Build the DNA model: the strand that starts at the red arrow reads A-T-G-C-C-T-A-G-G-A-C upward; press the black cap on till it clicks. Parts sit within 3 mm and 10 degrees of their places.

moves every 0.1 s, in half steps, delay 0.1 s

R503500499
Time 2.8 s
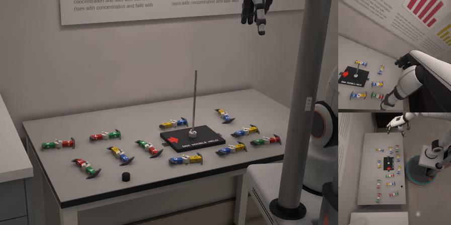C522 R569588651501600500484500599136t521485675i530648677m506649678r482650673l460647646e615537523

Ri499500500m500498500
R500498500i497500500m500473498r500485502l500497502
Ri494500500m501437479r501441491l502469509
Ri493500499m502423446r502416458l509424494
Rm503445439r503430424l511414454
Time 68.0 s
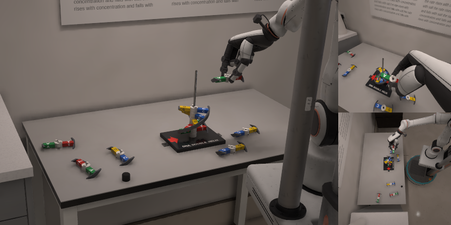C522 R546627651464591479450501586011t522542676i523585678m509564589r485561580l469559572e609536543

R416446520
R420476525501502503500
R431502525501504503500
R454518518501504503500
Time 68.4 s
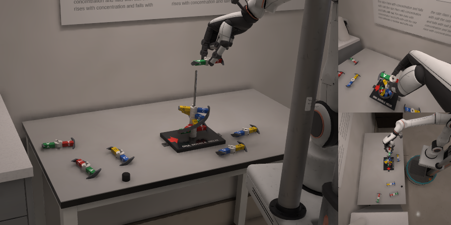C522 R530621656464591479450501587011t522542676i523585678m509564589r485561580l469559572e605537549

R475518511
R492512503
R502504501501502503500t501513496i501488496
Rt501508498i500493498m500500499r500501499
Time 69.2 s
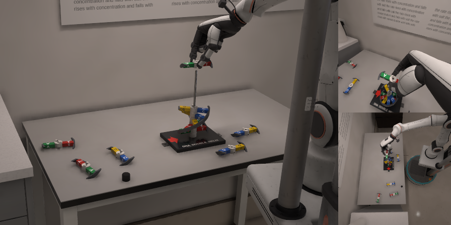C522 R524624658463591479452500588012t522542676i522586679m509564588r486562579l469559572e604537552

hold
hold
R503504499500496500500
R504508502500494500500
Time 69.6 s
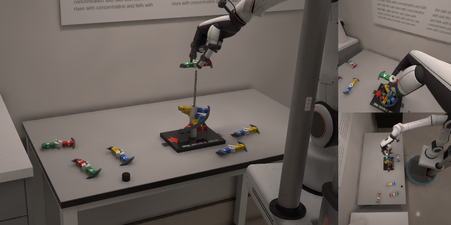C522 R524624658463591479451500587012t522542677i522586678m509564589r486562579l469559572e604537552

R504510502500496500500
R503508499
R501510498
R501510498
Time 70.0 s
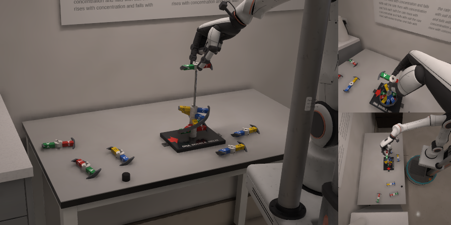C522 R525627658464591478449500586012t522542677i522586678m509564589r486562579l469559572e604538554

R501510498
R503508499
R503506499
hold
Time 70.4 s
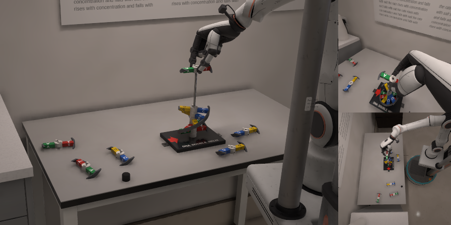C522 R525629658464591478449500586012t522542677i522586678m509564589r486562579l469559572e603538555

hold
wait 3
R503498497
Rt500507498
hold
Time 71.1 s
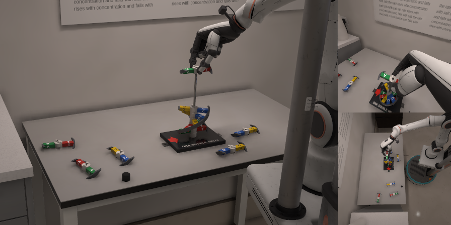C522 R525629658464591478449500586012t522542676i522586678m509564589r486562579l469559572e603538555

hold
R503516499
R503538499
R501562498t499508498
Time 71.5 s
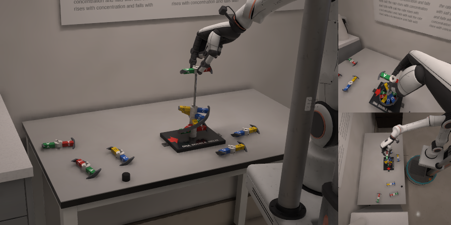C522 R525632658464591478449500586012t522542676i522586678m509564589r486562579l469559572e603538556

R501574498t499509498i501491498
R501584498t500511497i502489497
R503582499502500501500t501513497i502487496
R503574497t501514496i502486495
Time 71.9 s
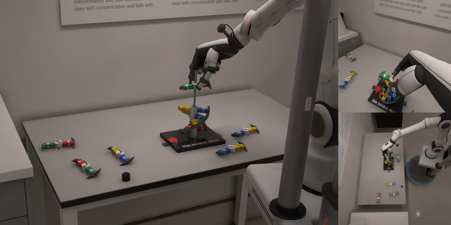C522 R525649658464591478448500586011t521542676i522586678m509564589r486562579l469559572e600540564

R503556499t501516496i502485495
R503536499
R501522498
R501512498
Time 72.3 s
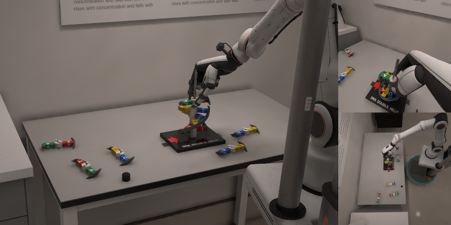C522 R525660658464591478448500586011t521543676i522585678m509564589r486562579l469559572e598542568

R503508499t501511497i501490497m500500499
Rt501506499i501494499
hold
Rt500507498
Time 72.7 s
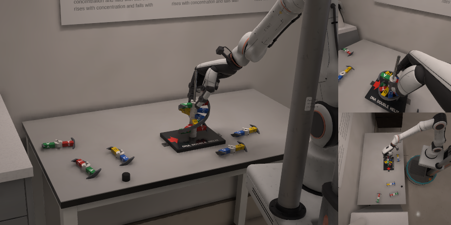C522 R525662658464591478448500586011t522542676i522586678m509564588r486562579l469559572e598542569

Rm500500501
Rt499505499i500495499
R501498498t500502500i500498500m500500501
Rt500499500i500501500m500500499
R501496498t500499500
R501494498t500498500i500502500
R501486498t500498500i499502500
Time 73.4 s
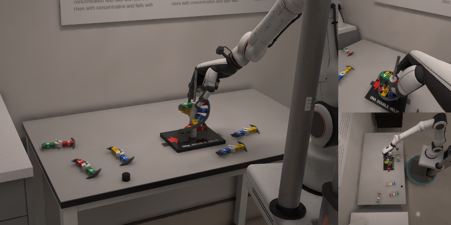C522 R525661658464591478449500586014t522540676i522588679m509564588r486562579l469559572e598542569

R503478497t500494500i499507500m500499503r500499502l500499502
R503464497500502500500t500489500i499513499m500500506
R505452498500504500500t500485500i500516499m500498511r500497508l501497507
R503440497500508500500t500487500i500515499m500499507r500498505l501498505
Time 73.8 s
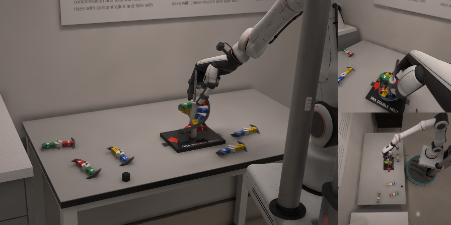C522 R525654658463591479450500587031t522529677i522600678m509563594r486560583l469558575e600540564

R502432496500510500500t500493500i500509500m499500508r500498509l501498508
R496428494500512500500t500499500m499500507r500499507
R492428490498514499500r500499506l501499505
R477432483498516499500
